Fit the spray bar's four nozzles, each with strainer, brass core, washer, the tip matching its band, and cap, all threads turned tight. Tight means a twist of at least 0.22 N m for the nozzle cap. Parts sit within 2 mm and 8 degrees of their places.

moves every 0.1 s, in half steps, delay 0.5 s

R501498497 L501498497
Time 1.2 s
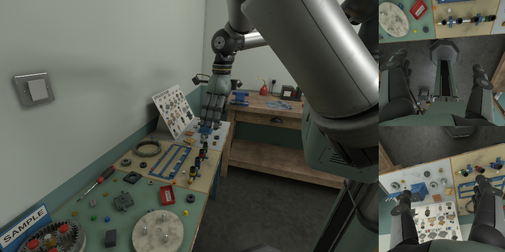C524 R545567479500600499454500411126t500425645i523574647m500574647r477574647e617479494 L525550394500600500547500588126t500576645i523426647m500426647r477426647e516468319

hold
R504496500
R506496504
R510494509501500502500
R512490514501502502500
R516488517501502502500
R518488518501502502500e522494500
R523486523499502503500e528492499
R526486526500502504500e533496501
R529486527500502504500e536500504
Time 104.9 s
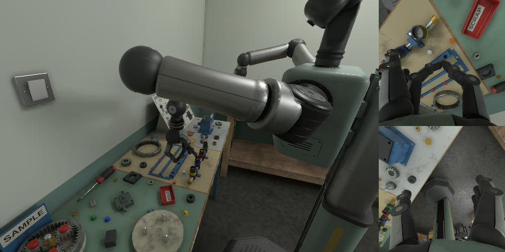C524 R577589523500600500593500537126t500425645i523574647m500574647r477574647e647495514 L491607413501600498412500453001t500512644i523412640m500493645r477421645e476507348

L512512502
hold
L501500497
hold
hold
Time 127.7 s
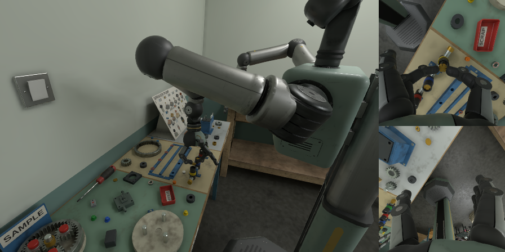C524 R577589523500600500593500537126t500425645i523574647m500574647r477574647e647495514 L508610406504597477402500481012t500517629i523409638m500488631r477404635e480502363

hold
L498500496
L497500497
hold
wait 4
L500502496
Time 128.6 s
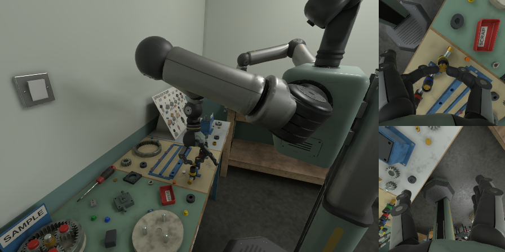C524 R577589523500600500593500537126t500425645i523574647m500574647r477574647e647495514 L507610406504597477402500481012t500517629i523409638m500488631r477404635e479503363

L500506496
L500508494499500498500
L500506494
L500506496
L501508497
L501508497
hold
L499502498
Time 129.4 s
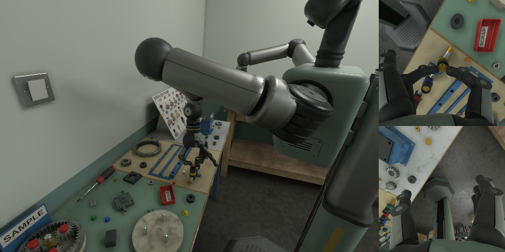C524 R577589523500600500593500537126t500425645i523574647m500574647r477574647e647495514 L507612405505597476402500481012t500517629i523409638m500488631r477404635e479504363

L499502498
L501504497
hold
L501502497
L501498497
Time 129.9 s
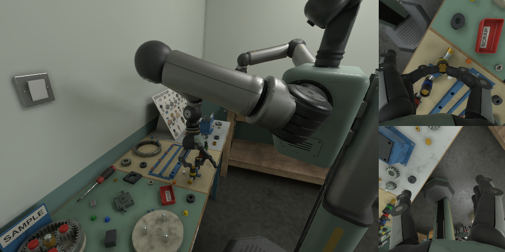C524 R577589523500600500593500537126t500425645i523574647m500574647r477574647e647495514 L507614405505597476402501481012t500517629i523409638m500488631r477404635e479505363

hold
hold
hold
hold
hold
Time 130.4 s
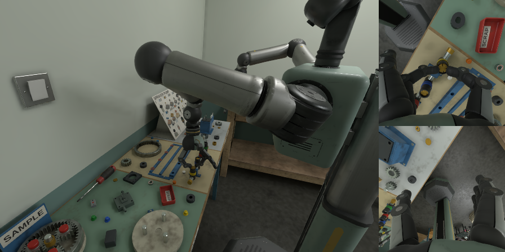C524 R577589523500600500593500537126t500425645i523574647m500574647r477574647e647495514 L507614405505597476402501481012t500517629i523409638m500488630r477404635e479506364

L499500498
L500500500
L499500503
hold
L500498500
Lt500499500m500503498
Lm500501500
L501500497t500501500m500499500
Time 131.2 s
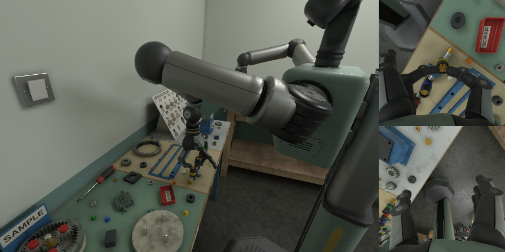C524 R577589523500600500593500537126t500425645i523574647m500574647r477574647e647495514 L507614405505597476402501481012t500517629i523409638m500488630r477404635e479506364

hold
Lt500502500m500498500
Lt500504500i500495497m500495500r500497498
Li500492494m500494500r500495496
Lt500502500i500491493
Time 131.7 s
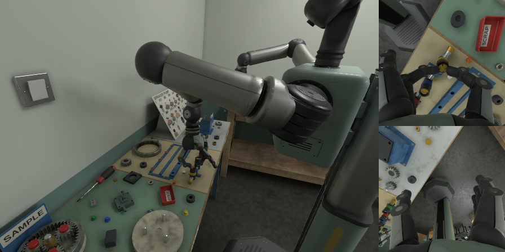C524 R577589523500600500593500537126t500425645i523574647m500574647r477574647e647495514 L506614406505597476402501481012t500517629i523409638m500488630r477404635e479506364

hold
Lr500496496
Li500496496
hold
Li500496496r500496496
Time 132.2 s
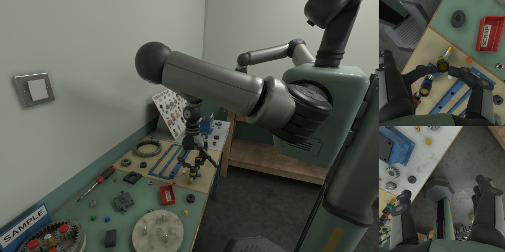C524 R577589523500600500593500537126t500425645i523574647m500574647r477574647e647495514 L507614406505597476402501481020t500521629i523403634m500483630r477402634e479506364

Li500498498r500496496
hold
L499496498t500501500m500498500
L499482503500504500500t500502500i500495495m500497500
L494466507502512499500
L473456507504528500500t500502500
L448458504506546500500
L420476501508562499500
L401500496508570499500e499484466
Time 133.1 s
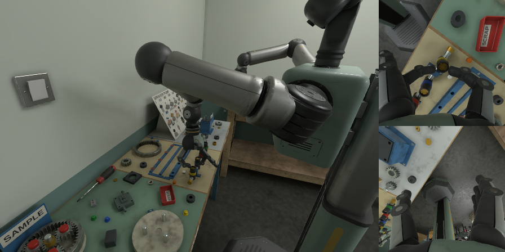C524 R577589523500600500593500537126t500425645i523574647m500574647r477574647e647495514 L506614406505597476402501481022t500521629i523403634m500481630r477401632e479506364

L390514491509574496500e495494461
L390522491509576496500e488512455
L394526490509576496500e482534451
L393528488508576494500e479550450
L391526489508576492500e483550459
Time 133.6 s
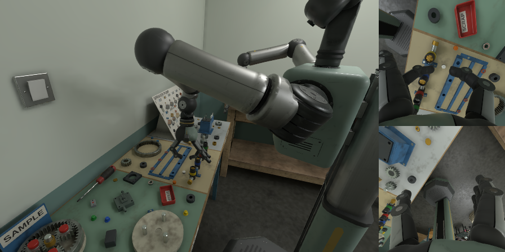C524 R577589523500600500593500537126t500425645i523574647m500574647r477574647e647495514 L495605408498598480401501514027t500523629i523402634m500478631r477401633e480499359

L393526488507576491500e487548475
L396526489505574491500e488552492
L392528491503576492500r500496496e489554511
L395528492503572492500e494544537
L404526492501560493500e498540557
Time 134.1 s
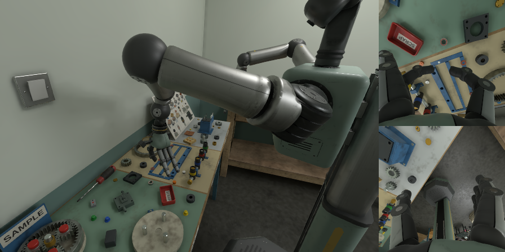C524 R577589523500600500593500537126t500425645i523574647m500574647r477574647e647495514 L465611406493599492434501575027t500523629i523402633m500478631r477401633e477504347

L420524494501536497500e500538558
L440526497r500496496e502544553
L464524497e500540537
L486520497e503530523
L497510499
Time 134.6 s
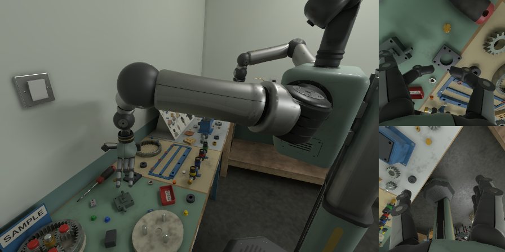C524 R577589522500600500593500537126t500425645i523574647m500574647r477574647e647495514 L435619403499600499497501600027t500523629i523402633m500478631r477401633e474516346

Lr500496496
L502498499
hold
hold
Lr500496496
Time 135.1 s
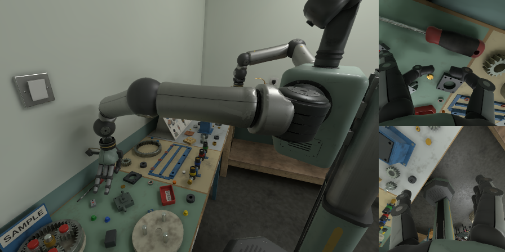C524 R577589523500600500593500537126t500425645i523574647m500574647r477574647e647495514 L420626402500600500513500599028t500524629i523402633m500478631r477402633e474526357

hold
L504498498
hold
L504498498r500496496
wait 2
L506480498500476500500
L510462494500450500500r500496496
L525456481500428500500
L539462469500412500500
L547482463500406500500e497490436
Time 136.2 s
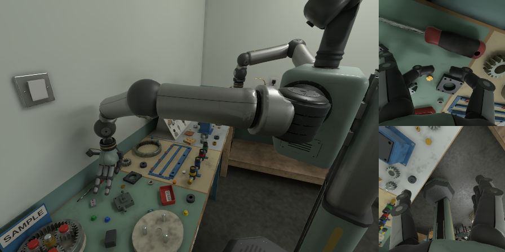C524 R577589522500600500593500537126t500425645i523574647m500574647r477574647e647495514 L421626402500600500513500599028t500524629i523402633m500478631r477402634e474526356

L546508464498408501500e499500444
L533534475498412501500r500496497
L520548485500416500500
L510542494500436500500
L505526496500460500500r500496496
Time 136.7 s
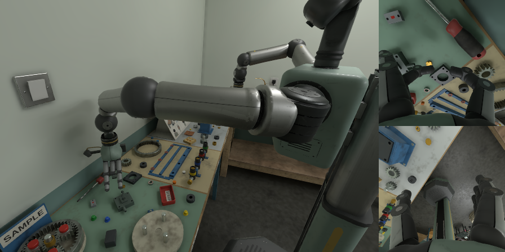C524 R577589523500600500593500537126t500425645i523574647m500574647r477574647e647495514 L425618399500600500463500593028t500524629i523402633m500478631r477403634e473523347

L503512497500480500500
Lr500496497
L502498499
hold
Lr500499499
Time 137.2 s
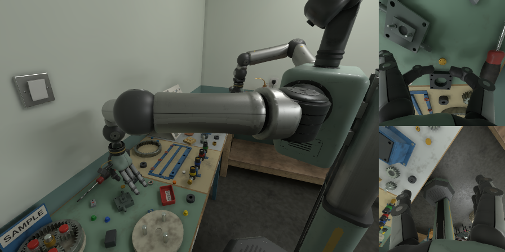C524 R577589523500600500593500537126t500425645i523574647m500574647r477574647e647495514 L433626393500600500409500541028t500524629i523402633m500478631r477401632e473528337

hold
hold
hold
hold
hold
